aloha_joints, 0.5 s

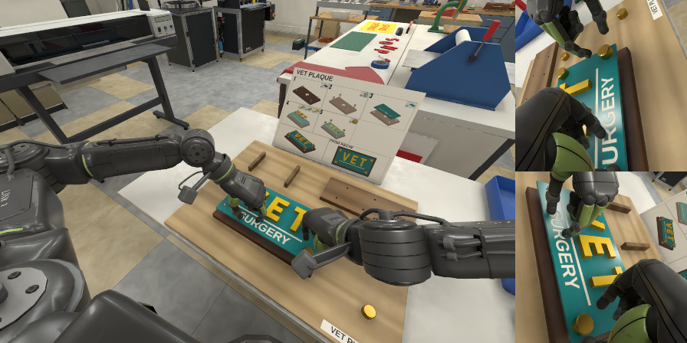R joints 102 26 -107 135 51 -64 83, 335 12 96, 0 1 -100, 78 62 1, 20, tips 15 23 124, 15 71 125, 7 44 74, -10 40 66, -22 39 60. L joints 69 68 -76 123 98 -56 -31, 363 174 71, 1 0 -100, -19 98 0, 19, tips 15 -23 124, 15 -70 125, 6 -43 74, -10 -40 66, -21 -39 59. Torso joints 407. Base. Camera 94 33 530, 65 29 -70, 40 -92 0
[1.207, 1.186, -1.327, 2.149, 1.710, -0.982, -0.534, 0.20, 0.015, -0.023, 0.124, 0.015, -0.070, 0.125, 0.006, -0.043, 0.074, -0.010, -0.040, 0.066, -0.021, -0.039, 0.059, 1.783, 0.455, -1.875, 2.355, 0.882, -1.115, 1.454, 0.20, 0.015, 0.023, 0.124, 0.015, 0.071, 0.125, 0.007, 0.044, 0.074, -0.010, 0.040, 0.066, -0.022, 0.039, 0.060, 0.407, 0.000, 0.000, 0.000]

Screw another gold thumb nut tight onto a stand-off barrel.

[1.185, 1.186, -1.343, 2.139, 1.694, -0.966, -0.546, 0.22, 0.016, -0.021, 0.125, 0.015, -0.072, 0.125, 0.006, -0.043, 0.075, -0.010, -0.040, 0.066, -0.021, -0.039, 0.059, 1.848, 0.538, -1.949, 2.293, 1.045, -0.789, 0.996, 0.20, 0.015, 0.023, 0.124, 0.015, 0.071, 0.125, 0.007, 0.044, 0.074, -0.010, 0.040, 0.066, -0.021, 0.039, 0.059, 0.406, 0.000, 0.000, 0.000]
